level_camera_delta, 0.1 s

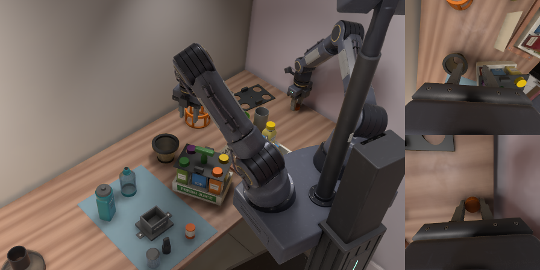R 465 1318 1609, 0 100 0, 76 0 65, 33. L -11 1131 1301, 0 100 0, 88 0 -47, 46. Base. Camera 2092, 2 68 73, 100 -4 0

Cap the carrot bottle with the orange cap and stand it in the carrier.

R499494500500500500497 L500500500 B500500500
